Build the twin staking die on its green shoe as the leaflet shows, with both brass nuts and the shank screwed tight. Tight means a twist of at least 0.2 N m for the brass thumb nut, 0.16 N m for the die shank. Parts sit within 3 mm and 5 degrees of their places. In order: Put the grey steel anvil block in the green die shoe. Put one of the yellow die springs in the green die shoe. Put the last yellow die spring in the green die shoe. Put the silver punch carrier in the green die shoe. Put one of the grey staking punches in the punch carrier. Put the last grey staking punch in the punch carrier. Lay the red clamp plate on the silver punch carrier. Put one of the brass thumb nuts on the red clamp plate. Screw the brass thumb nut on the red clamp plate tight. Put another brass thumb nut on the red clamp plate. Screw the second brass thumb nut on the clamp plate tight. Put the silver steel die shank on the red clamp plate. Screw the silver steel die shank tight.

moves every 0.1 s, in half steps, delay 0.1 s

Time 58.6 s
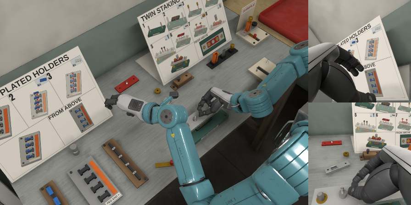C554 R535726402440579489482500598002t515534624i517557626m506545563e622692431 L467711394459584535584550479049t515485624i521421625m504421625e530708307

R500510500
R500510500
R500512500
R500512500
R500512500
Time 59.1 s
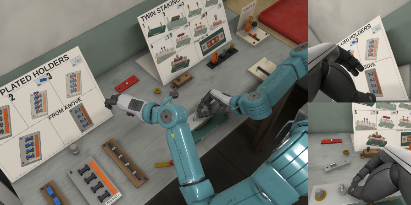C554 R535729402440579489482500598001t516534624i517557626m506545563e623693430 L467711394459584535584550479049t515485624i521421625m504421625e530708307

R500512500
R500510500
R500506500
R500506500
R498500501
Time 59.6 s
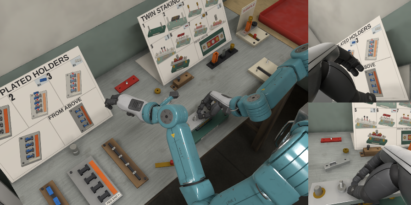C554 R535731402440579489482500598001t517534624i517557626m506545563e624694430 L467711394459584535584550479049t515485624i521421625m504421625e530708307

hold
hold
R500500500
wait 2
Rt500505498i500494498
R500502500t500499500i500499500
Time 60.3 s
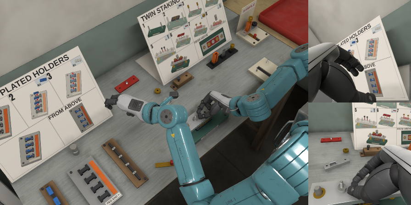C554 R535731402440579489482500598001t517534624i517557626m506545563e623694430 L467711394459584535584550479049t515485624i521421625m504421625e530708307

Ri500501500
Rt500499500i500502500
Rt500498500i500503500
Rt500497500i500503500
Rt499493500i499509500m500499504
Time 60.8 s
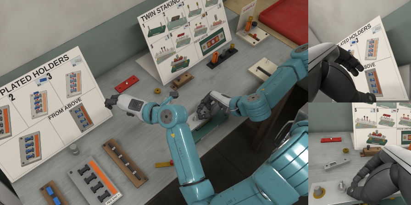C554 R535731402440579489482500598004t517532624i517558626m506545563e624694430 L467711394459584535584550479049t515485624i521421625m504421625e530708307

R501494502m500499505
R505474507t498488500i498514499m500500503
R500466530502504499500t499490500i499512499m500500506
R489478568507510495500t499495500i499507500
R477496598514516491500i500502500m500500506e486472520
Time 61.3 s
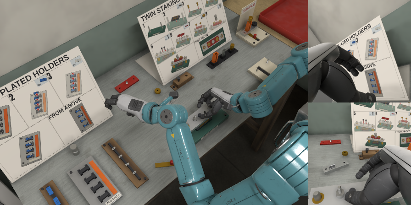C554 R536727405440580490483500599022t515521624i515572625m506544568e624693431 L467711394459584535584550479049t515485624i521421625m504421625e530708307

R471510613524522485500t500501500i500499500e469468509
R470520616525524487500t500501500m500500502e468476501
R471526617513522495500m500500501e486484503
R475528616496516506500m500500501e505492513
R481528605480510516500e522496520
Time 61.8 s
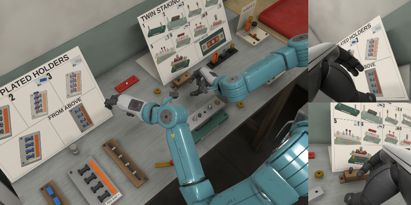C554 R529730434448585513500485599024t515520624i515574625m506544574e619687434 L467711394459584535584550479049t515485624i521421625m504421625e530708307

R486526582475508520500e524500519
R489522557484506514500
R491516533492504507500
R495508515
hold
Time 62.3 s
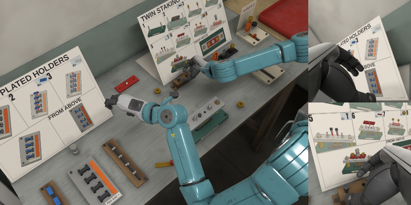C554 R524736453440580505508500600024t515520624i515574625m506544574e622686437 L467711394459584535584550479049t515485624i521421625m504421625e530708307

hold
hold
hold
R491510499t500505500i500496500
R481520501501500502500
R477526502t500505500
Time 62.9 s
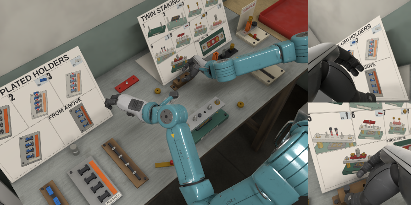C554 R524737454439579505508501600022t515521624i515573625m506544574e621686436 L467711394459584535584550479049t515485624i521421625m504421625e530708307

R481524501t500504500i500496500
R489514500t500504500
Rt500504500i500496500
Rt500504500i500496500
R500500500t500504500
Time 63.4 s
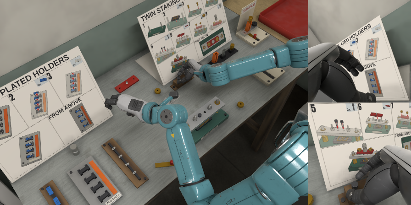C554 R520742454439579505508500600013t516528624i515568625m506544574e617687432 L467711394459584535584550479049t515485624i521421625m504421625e530708307

Rt500504500i500496500
Rt499504500i500496500
Rt499504500i500496500
Rt499504500i500496500
Rt500504500i500496500
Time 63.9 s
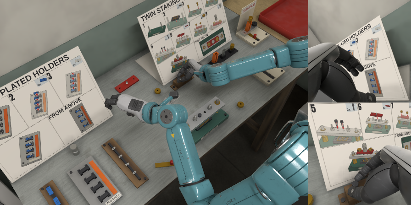C554 R520742454439579505508500600004t515533624i515563625m506544574e617687432 L467711394459584535584550479049t515485624i521421625m504421625e530708307

Rt500505500i500496500
Rt500503499i500498499
Rt501506498i501494498m500500498
Rt501510496i502491496m500500497
R500490500
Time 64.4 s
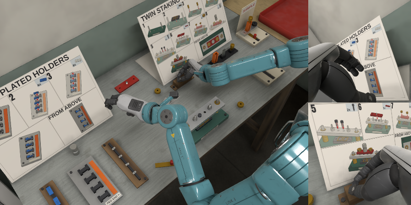C554 R520742454439579505508500600001t515536625i516560625m506544574e617687432 L467711394459584535584550479049t515485624i521421625m504421625e530708307

R500470500t501511496i502490497m500500497
R504448492t501510497m500500497e506482523
R511430477499496498500m500500497
R521428452501488497500i501490497m500500497
R532438424501480497500
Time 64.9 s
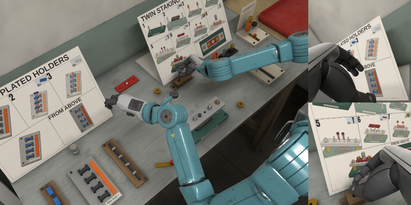C554 R521732452439579504508500600000t515537624i516560625m506544569e619684437 L467711394459584535584550479049t515485624i521421625m504421625e530708307

R539454404499472498500m500500497e532498524
R545466396499468496500e531498520
R546478393499468498500i501491497m500500497e528504513
R546486393499468498500e524510506
R542496401498468501500e522512502
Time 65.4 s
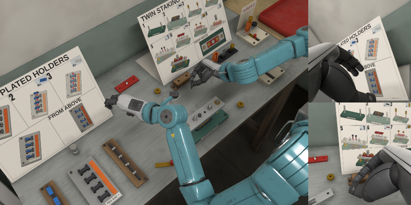C554 R531720428441580491484500599000t515536624i516559625m506544565e627684442 L467711394459584535584550479049t515485624i521421625m504421625e530708307

R536504414498468501500m500501498e522510502
R528512436498472501500e522508502
R519518459499478503500e518508502
R511518477499488503500
R504510492498494501500
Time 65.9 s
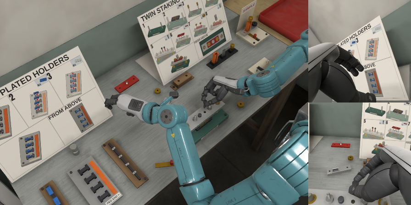C554 R540722408444579476460500592001t515536624i516559625m507545563e633687443 L467711394459584535584550479049t515485624i521421625m504421625e530708307

hold
hold
R500500500
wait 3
R499504498
R501506497
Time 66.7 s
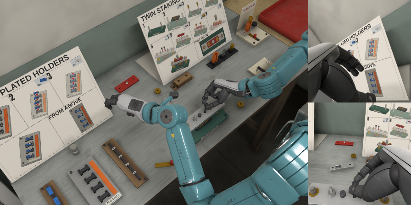C554 R540723406445579474457500590001t515536624i516559625m507545563e634687443 L467711394459584535584550479049t515485624i521421625m504421625e530708307

R501506497
R500506500
R498506501
R500506500
R500506500
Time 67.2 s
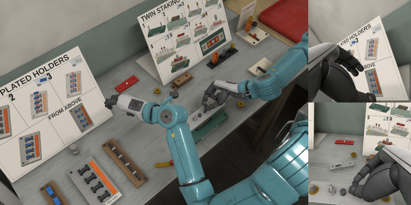C554 R540725406445579474457500590001t515536624i516559625m507545563e634688442 L467711394459584535584550479049t515485624i521421625m504421625e530708307

R500508500
R500510500
R500510500
R500510500
R502512499
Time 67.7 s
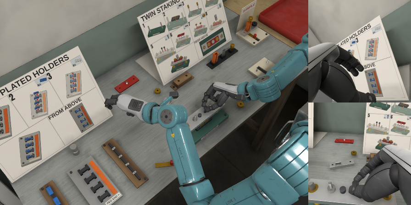C554 R540727406445579474457500590001t515536624i516559625m507545563e634689442 L467711394459584535584550479049t515485624i521421625m504421625e530708307

R500512500
R500512500
R499512498
R502512499
R502512499
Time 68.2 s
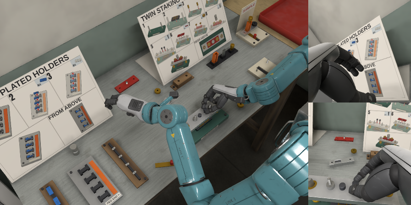C554 R540730406445579474457500590001t515536624i516559625m507545563e635690441 L467711394459584535584550479049t515485624i521421625m504421625e530708307

R500510500e497498499
R500506500
R500500500
hold
hold
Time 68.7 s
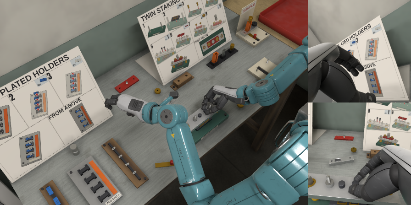C554 R540731406445579474457500590001t515536624i516559625m507545563e635690441 L467711394459584535584550479049t515485624i521421625m504421625e531708307

hold
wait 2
Rt501507498i501494498
R500502500t500502500i500499500
Rt500499500i500501500
Rt500498500i500501500
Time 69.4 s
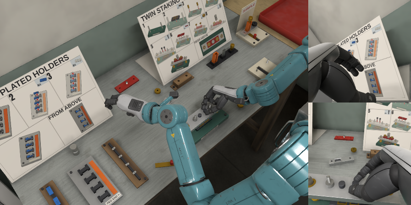C554 R540731406445579474457500590001t515536624i516560625m507545563e635690441 L467711394459584535584550479049t515485624i521421625m504421625e530708307

Rt500497500i500502500
Rt500497500i500502500
Rt500492500i500505500m500500502
R500496500t499491500i499505500m500497504
R504484500t499491500m500500505
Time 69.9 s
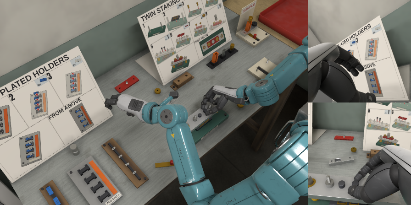C554 R540731406445579473457500590006t516533624i516563625m507545563e635690441 L467711394459584535584550479049t515485624i521421625m504421625e530708307

R508474504t499496500m500498505
R508472505t499500500i500499500m500500507
R506478504t500502500m500500505
R503488501m500501504
hold
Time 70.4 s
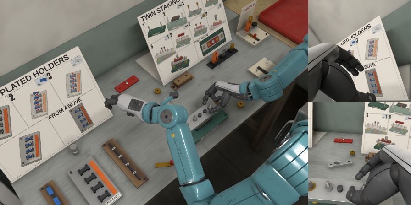C554 R542726407445579473457500590013t515526624i515567625m507543572e636689442 L467711394459584535584550479049t515485624i521421625m504421625e530708307

Rm500500502
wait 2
R500498500
Re498506501 L500498500e496506501
Le494510502
Re495512504 Le492514503
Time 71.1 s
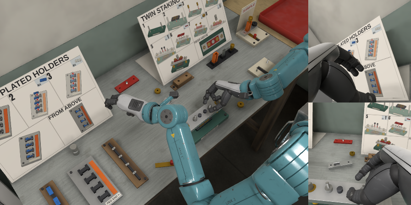C554 R542725407445579474457500590012t515527624i515566625m507543574e636689443 L467711394459584535584550479049t515485624i521421625m504421625e530709307

Re494514507 Le491516505
Re492518507 Le489520506
R500498500e490520508 Le488522507
Re488522509 L500498500e486526509
Re485526510 Le485528510
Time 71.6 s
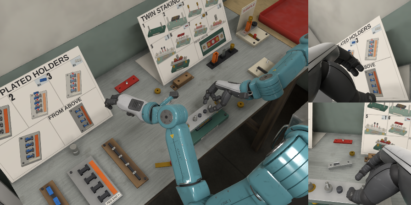C554 R542725407445579474457500590012t515527624i515566625m507543574e634693444 L467711394459584535584550479049t515485624i521421625m504421625e528713308

Re483528511 L500498500e483530513
Re481530511 Le482532515
R500498500e478532510 Le478534517
Re476534511 Le477534517
Re474534512 L500498500e477534519
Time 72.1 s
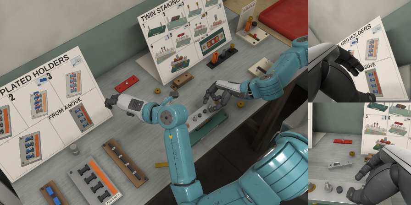C554 R542725407445579474457500590012t515527624i515566625m507543574e630701447 L467711394459584535584550479049t515485624i521421625m504421625e523722311

Re474534510 Le476534522
Re471534509 Le477534524
Re469532509 Le475534524
Re467532508 Le474532527
Re466534506 Le474532527
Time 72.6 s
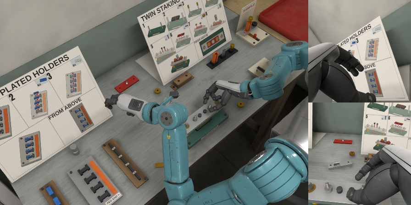C554 R542725407445579474457500590012t515527624i515566625m507543574e624710450 L467711394459584535584550479049t515485624i521421625m504421625e517731317

Re466534506 Le472530529
Re463532505 L500500500e472530529
Re462530506 Le471528530
Re461530504 Le469526533
Re458528503 Le470524535
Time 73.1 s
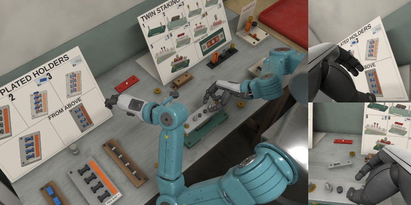C554 R542725407445579474457500590012t515527624i515566625m507543574e615719452 L467711394458584535584550479049t515485624i521421625m504421625e510739325

R500502500e459522505 L500500500e470522535
Re464496518 Le472518529
Re469472526 Le477514525
Re502502499 L498502501
hold
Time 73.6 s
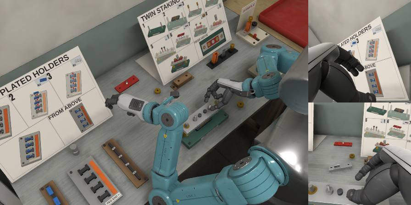C554 R543722406443578475457499590012t515527624i515566625m507543574e606718455 L467710394458584535584550479049t515485624i521420625m504421625e503743332

hold
hold
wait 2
Lt500502500i500498500m500501499
Lt500509501i499491501m500514493
Lt500518501i496482501m500527478
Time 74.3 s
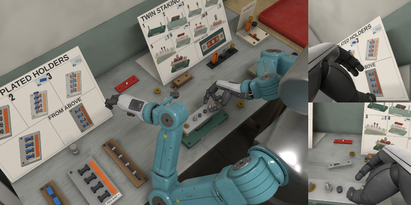C554 R542725407444579474457500590012t515527624i515566625m507543574e607722454 L467711394458584535584550479050t515486624i521419626m504422625e504743331

Lt500523499i495481499m501532462
Lt501519498i496484497m502521458
hold
Lt500504499m500501488
Lm500501496
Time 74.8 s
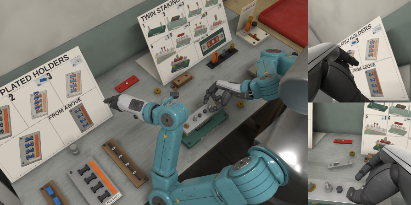C554 R542725407444579474457500590012t515527624i515566625m507543574e607722454 L467711394458584535584550479069t516511623i516397625m506456577e504743331

hold
Lt500499500i500502500
R499496503503496497500 L497502514495504498500t500494501i499508501m500500499
R498488507506492493500e496472512 L497502533490510495500t500489501i499512500
R497482516514482486500e498440530 L494504560489520498500t500486500i500508499
R498508501496502501500e502514493 L497506503499500498500t500487496i500504498
